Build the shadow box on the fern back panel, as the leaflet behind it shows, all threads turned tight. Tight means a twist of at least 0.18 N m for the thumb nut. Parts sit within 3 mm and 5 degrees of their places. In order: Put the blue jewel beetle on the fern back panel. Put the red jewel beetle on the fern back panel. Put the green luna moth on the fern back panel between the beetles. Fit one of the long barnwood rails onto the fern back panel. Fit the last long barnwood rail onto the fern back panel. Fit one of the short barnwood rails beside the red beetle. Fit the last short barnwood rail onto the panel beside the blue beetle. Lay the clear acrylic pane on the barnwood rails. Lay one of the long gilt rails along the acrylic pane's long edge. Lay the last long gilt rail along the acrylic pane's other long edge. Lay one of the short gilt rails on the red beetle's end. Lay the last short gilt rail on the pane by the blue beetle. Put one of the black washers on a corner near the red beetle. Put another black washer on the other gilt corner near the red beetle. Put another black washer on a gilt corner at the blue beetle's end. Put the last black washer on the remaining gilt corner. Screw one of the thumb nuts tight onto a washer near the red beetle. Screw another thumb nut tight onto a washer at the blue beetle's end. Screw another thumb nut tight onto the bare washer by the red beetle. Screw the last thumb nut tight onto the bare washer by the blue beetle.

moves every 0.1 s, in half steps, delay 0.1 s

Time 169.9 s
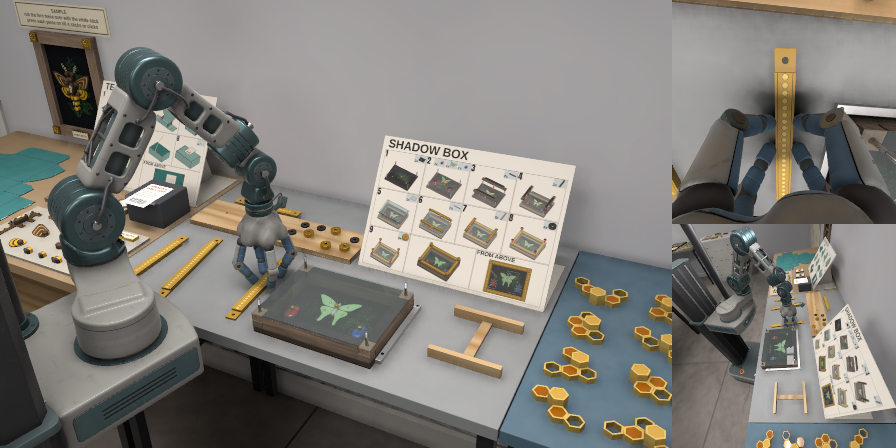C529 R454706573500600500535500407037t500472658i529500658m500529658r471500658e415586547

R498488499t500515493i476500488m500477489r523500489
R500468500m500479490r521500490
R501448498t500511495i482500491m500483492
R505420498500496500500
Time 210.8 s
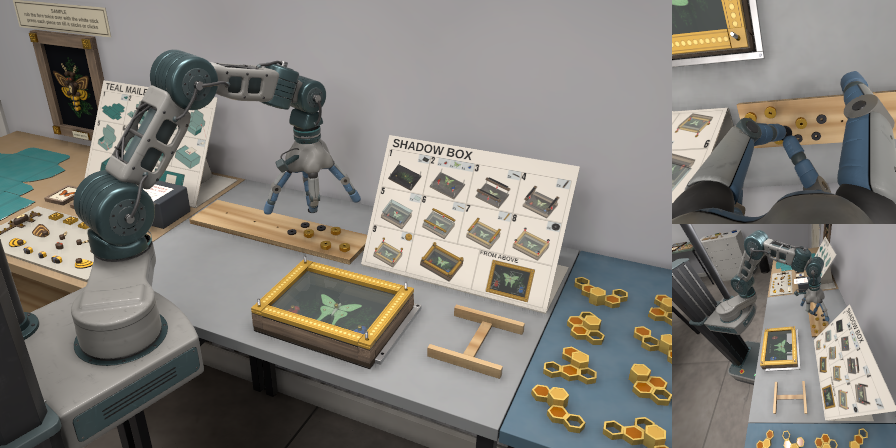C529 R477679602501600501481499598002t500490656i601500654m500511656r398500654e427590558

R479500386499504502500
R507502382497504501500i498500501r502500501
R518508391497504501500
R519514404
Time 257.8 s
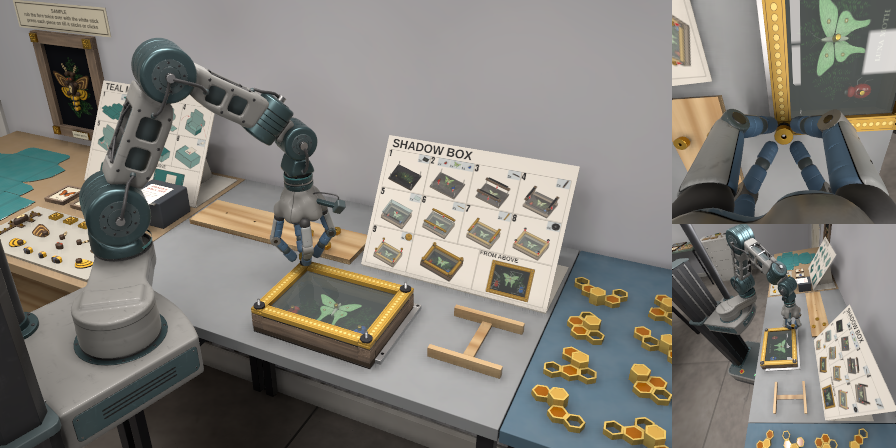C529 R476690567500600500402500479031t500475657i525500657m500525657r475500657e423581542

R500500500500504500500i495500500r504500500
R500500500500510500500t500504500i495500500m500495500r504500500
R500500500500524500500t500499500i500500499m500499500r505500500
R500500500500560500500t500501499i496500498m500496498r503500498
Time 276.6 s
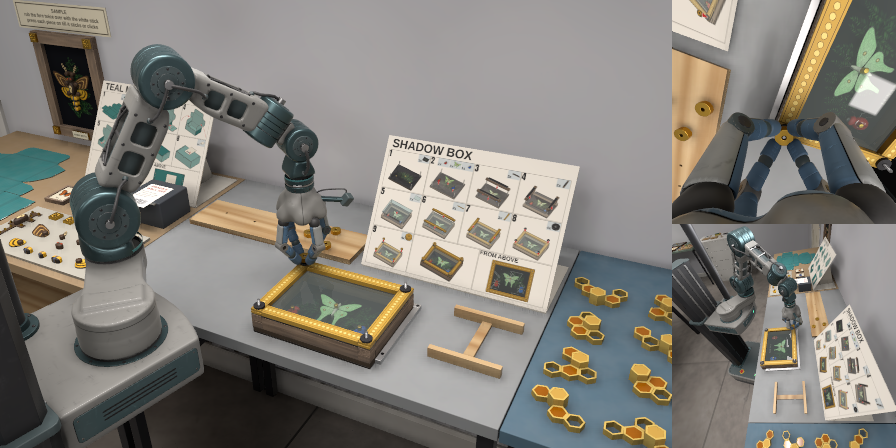C529 R476691567500600500420500440020t500481657i519500657m500520657r480500658e422584543

R500500500500476500500t500496499i504500499m500504499r496500499
R500500500500440500500
R500500500500404500500t500498500i502500500m500502500
R500500500500386500500t500499501i501500501e494504500
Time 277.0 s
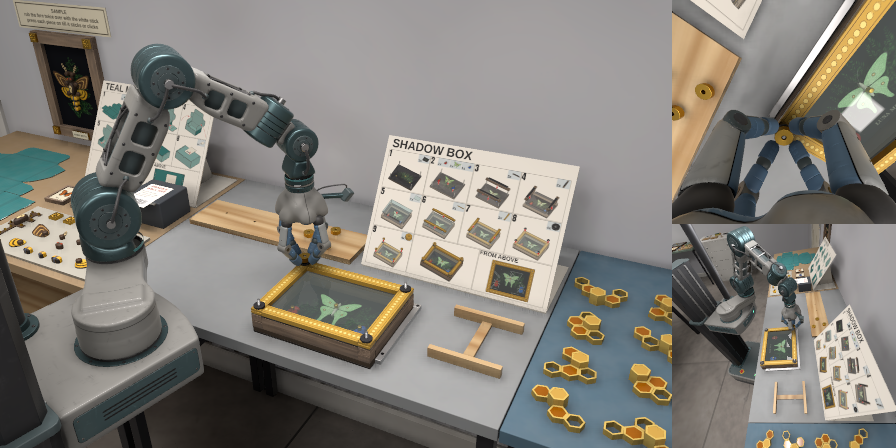C529 R476691567500600500443500418027t500477656i523500656m500523657r477500657e422584543

R498500499500380500500t500499501i501500501m500501501r499500501
R498498499500378500500
R503500499500378500500t500499500i501500500
R500500500500378500500
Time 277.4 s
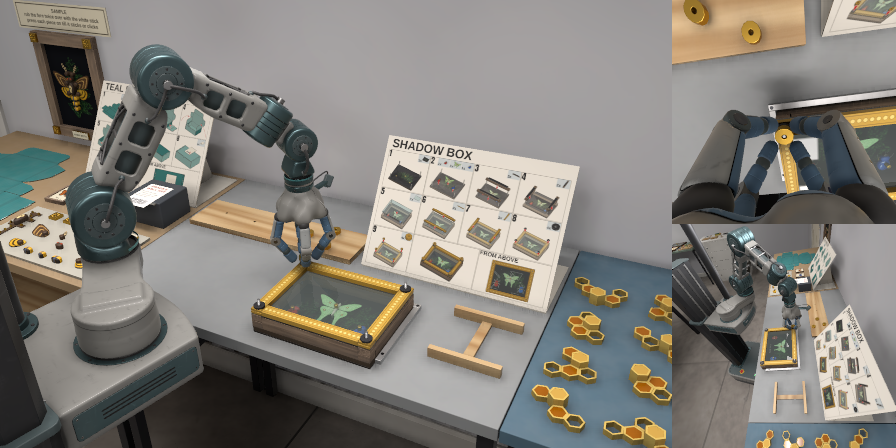C529 R476690567500600500526500403030t500476657i524500657m500525658r475500658e422584543

R498500499500378500500
R500500500500378500500
R502500501500378500500
R500500500500378500500
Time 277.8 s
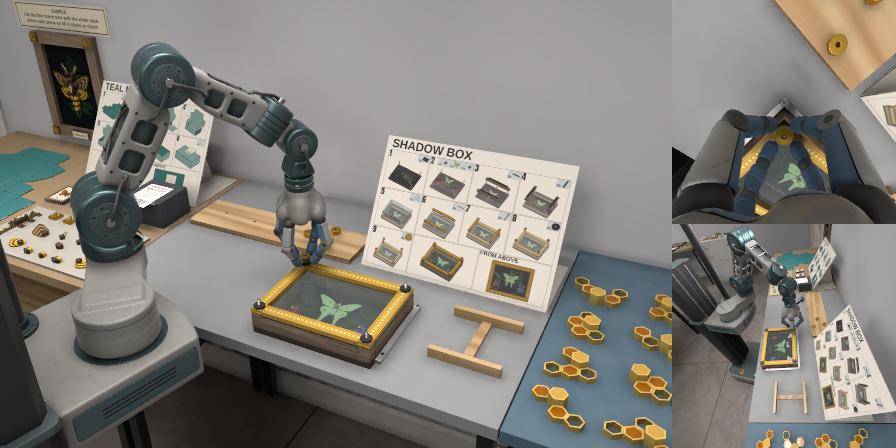C529 R476691567500600500592500460030t500475657i525500657m500525658r475500658e422583543

R500500500500378500500e498502499
R500500500500378500500
R500498500500378500500
R500498500500378500500
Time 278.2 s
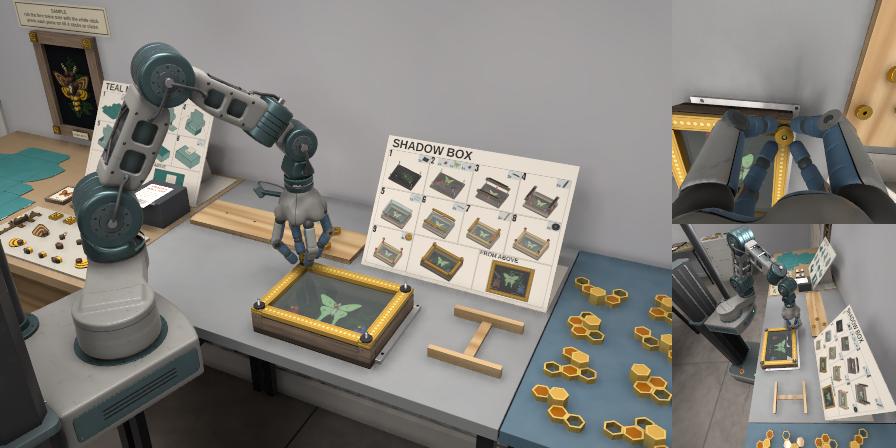C529 R476691567500600500589500546030t500475657i525500657m500525658r475500658e422583543

R500500500500380500500
R500500500500380500500
R500500500498378499500e501500503
R500500500498378499500
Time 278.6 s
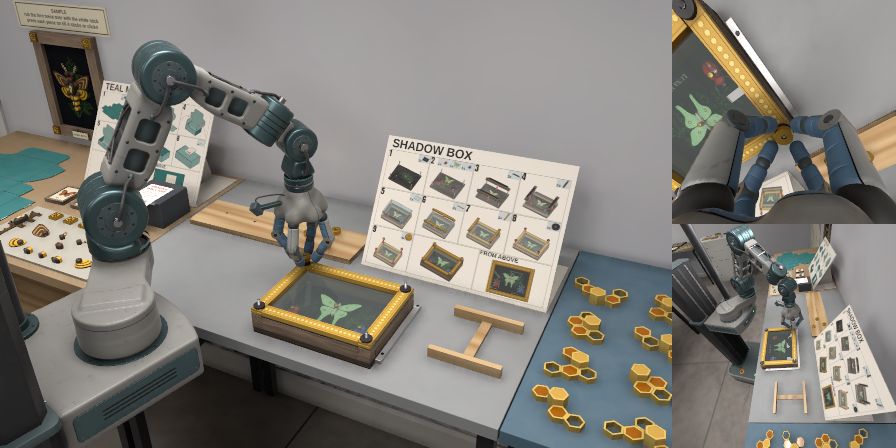C529 R476690567500600500521500598030t500475657i525500657m500525658r475500658e423582542

R498500499500378500500
R501500498500378500500e500502500
R502500501500378500500
R497500501500378500500
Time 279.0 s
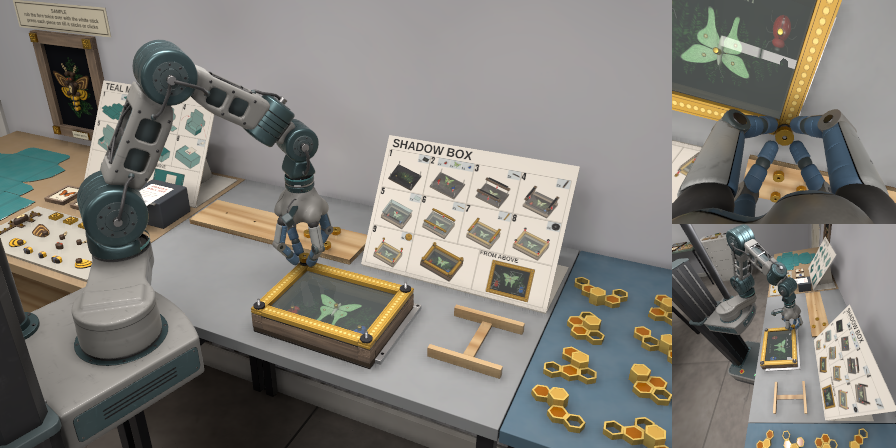C529 R476690567500600500437500577030t500475657i525500657m500525658r475500658e423582543

R500500500500378500500
R501500498500378500500
R500500500501386498500
R502500501501428498500
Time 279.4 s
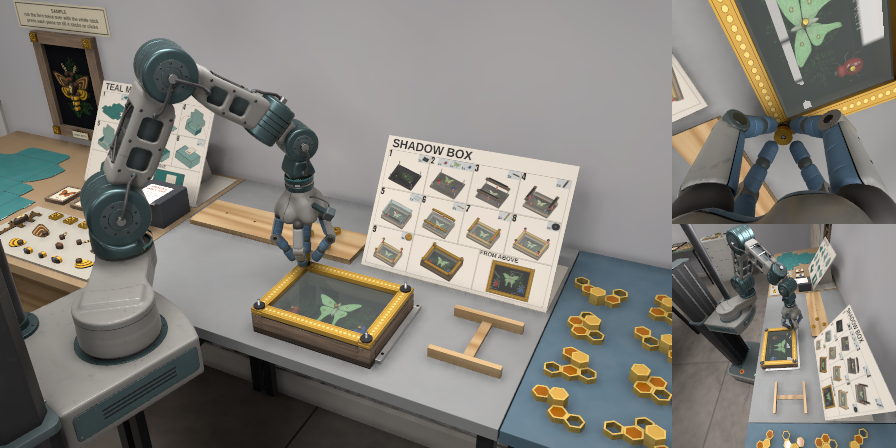C529 R476691567500600500400500500030t500475657i525500657m500525658r475500658e424582543

hold
R500500500500496500500
hold
hold
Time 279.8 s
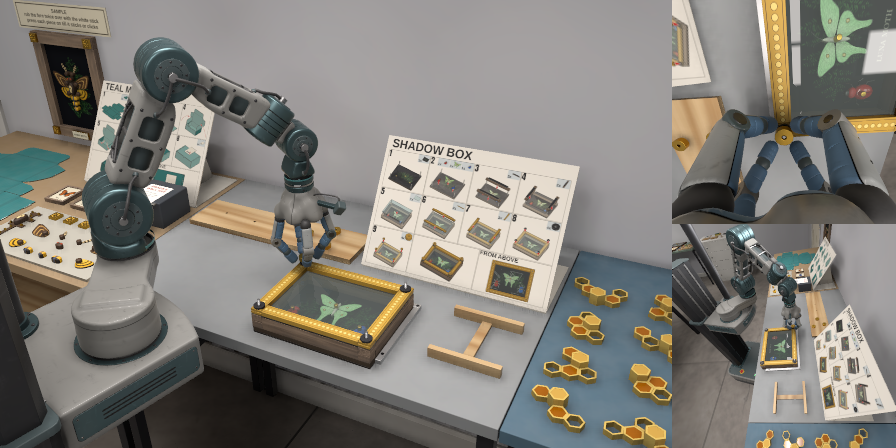C529 R476691567500600500402500478030t500475657i525500657m500525658r475500658e424581543

R500500500500502500500t500505500i496500500m500495500r506500500
R500500500500504500500
R500500500500510500500t500505500i496500500m500494500r506500500
R500500500500524500500t500505500i496500500m500494500
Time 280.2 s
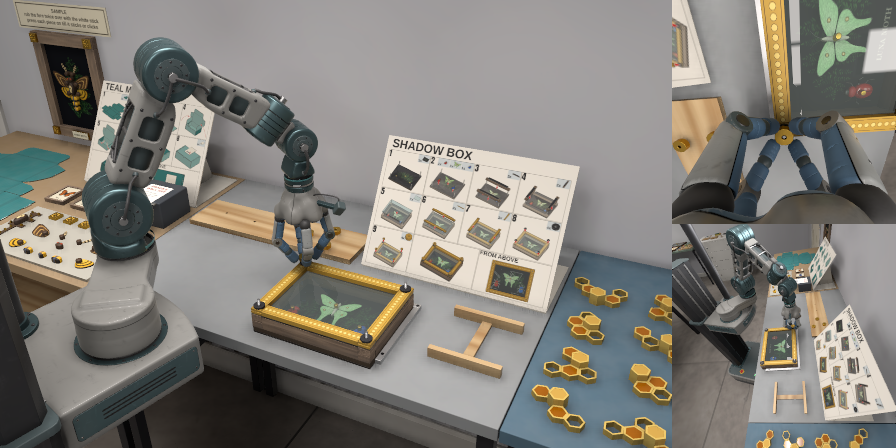C529 R476691567500600500402500480023t500479658i522500657m500521658r479500658e424581543

R501500498500560500500t500499500i498500500m500499499r501500499e496506500
R501500498500596500500t500505497i492500496m500491495r510500495
R500500500500610500500t500511494i484500492m500482490r519500490
R500500500500612500500t500516492i479500488m500477487r525500486
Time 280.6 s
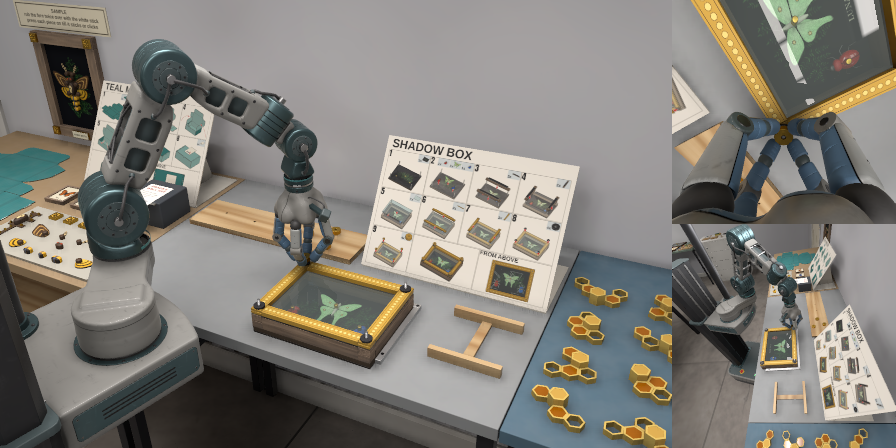C529 R476691567500600500408500540019t500480657i519500657m500519657r481500658e423582543

R501498498500612500500
R501498498500612500500t500514493r523500487
R501498498499610502500
R500498500500610500500e497504501
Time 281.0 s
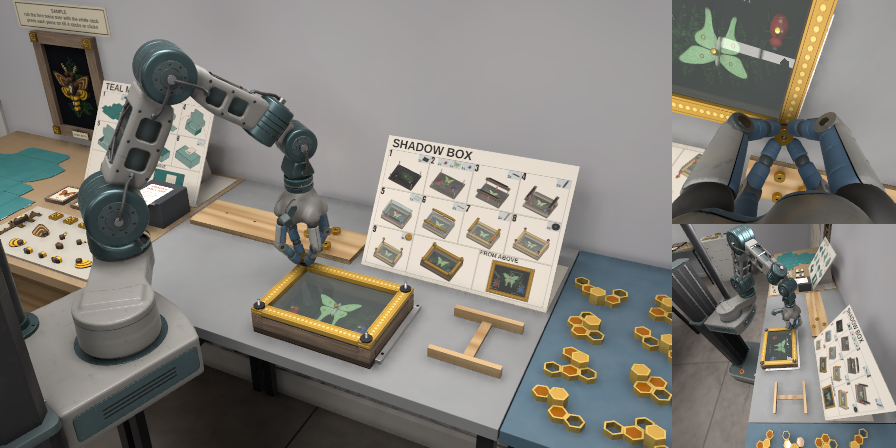C529 R476691567500600500457500590018t500481657i519500656m500518657r481500657e423582543

R500498500500612500500
R501498498500612500500
R501498498502610501500
R498498499500610500500
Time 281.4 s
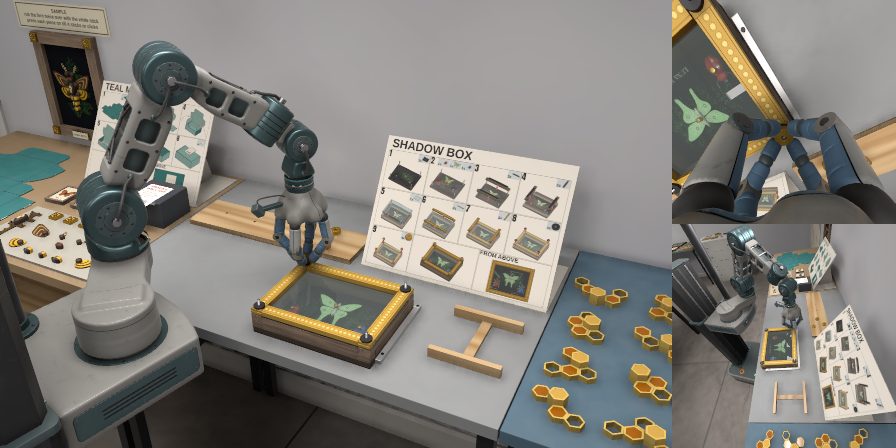C529 R476691567500600500535500594018t500481657i519500656m500518657r482500657e423583543

R500498500500612500500e496504500
R500500500500612500500
R498498499500612500500
R500498500502610501500
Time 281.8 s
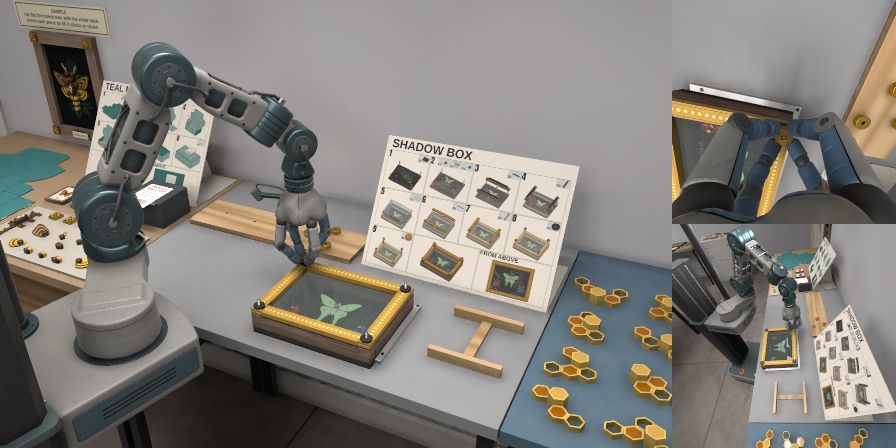C529 R476691567500600500592500539018t500481657i519500656m500518657r482500657e423583543

R500498500502610501500
R500498500500612500500
R500498500500612500500e494506500
R500498500500604500500
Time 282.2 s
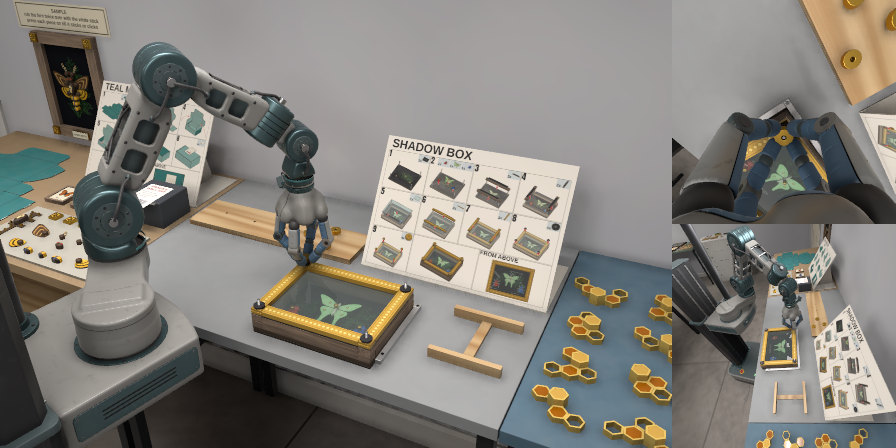C529 R476691567500600500592500460018t500481657i519500656m500518657r482500657e423583543

R500498500501566498500
hold
R500498500500504500500t500512494i483500491m499481490r521500489
Rt500514493i481500489m499479488r523500487
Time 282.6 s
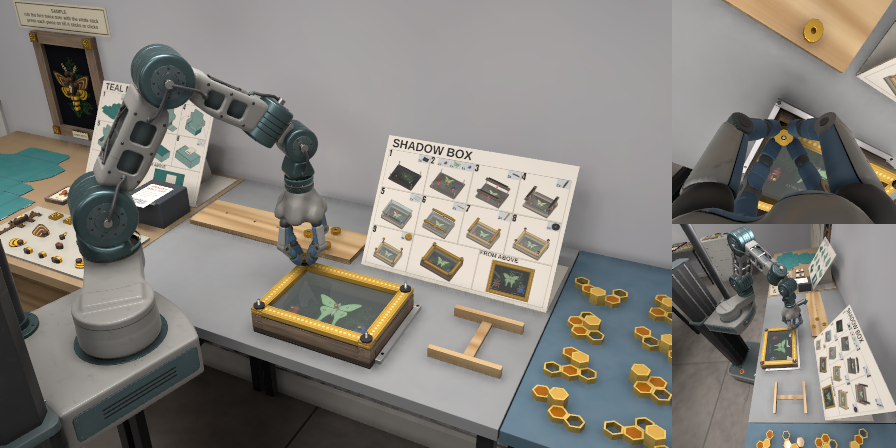C529 R476691567500600500569500428018t500481657i519500656m500518657r482500657e422584543

Rm499479488
Rm499479488
Rm499479488
hold
hold
R500496500
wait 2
R500498500501520498500
R500498500501544498500
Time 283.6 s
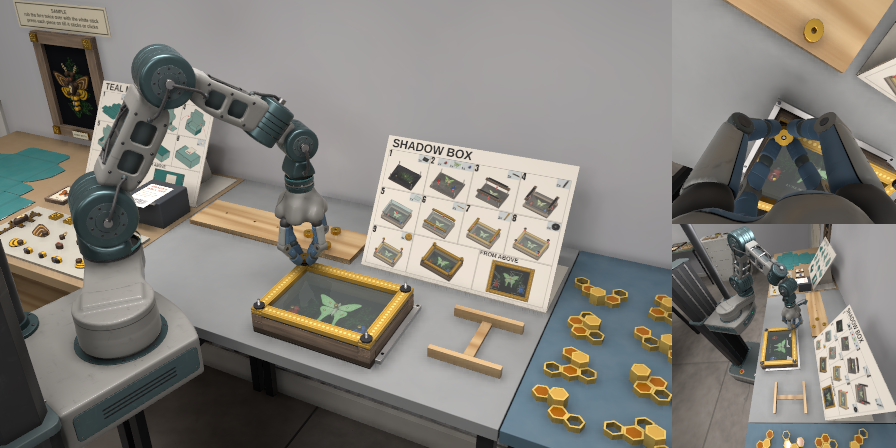C529 R476691567500600500568500427018t500481657i519500656m500518657r482500657e422584543

R500498500500568500500i481499489m499479488r523499487
R500498500500586500500i480499489m499479488r523499487
R500498500500594500500t500511494i484499491m499482490r520499489
R500496500500590500500t500513493i482499490m499480489r522499488
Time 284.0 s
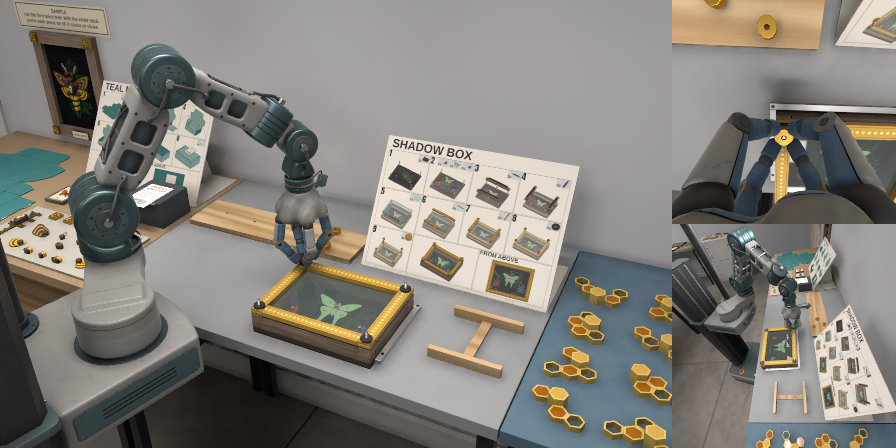C529 R476691567500600500523500403018t500481657i519500656m500518657r482500657e422584543

R500498500500558500500t500514493i480499489m499479488r523499487
Ri480499489m499479488r523499487
Ri480499489m499479488r523499487
Ri480499489m499479488r523499487
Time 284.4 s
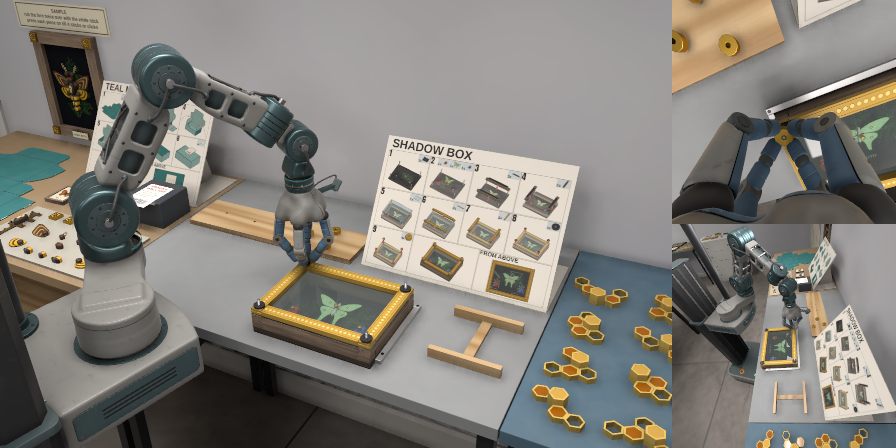C529 R476691567500600500490499400018t500481657i519500656m500518657r482500657e422584543

R500496500t500510495i485499492m499484492r518499491
Rt500504499i495500498m500494498r506500498
Rt500499500i501500500m500501500r499500500
R500496500t500497500i503500500m500503500r497500500
R500492500t500495499i505500499m500505499r495500499
R500474500t500493500i507500500m500508499r492500499
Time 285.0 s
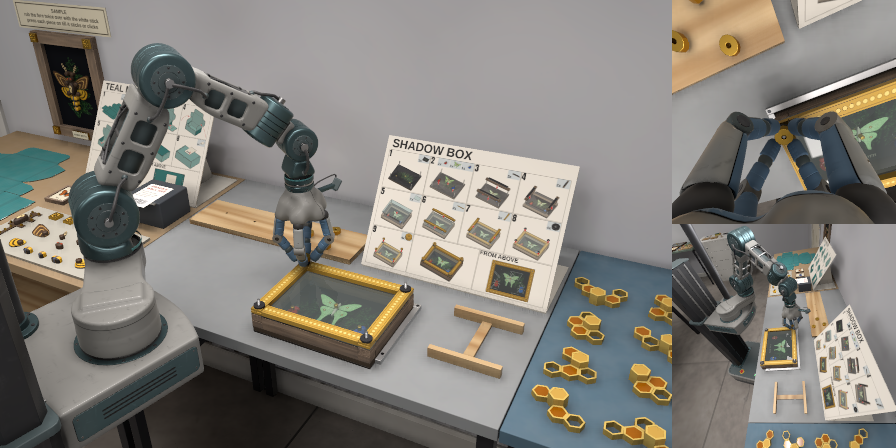C529 R476691567500600500490500401023t500479657i521500657m500521658r479500658e422584543

R500456504500494500500i505500501m500506500
R506456522500464500500t500497501i503500501r496500500
R512468539500430500500
R516482550500412500500e513512520
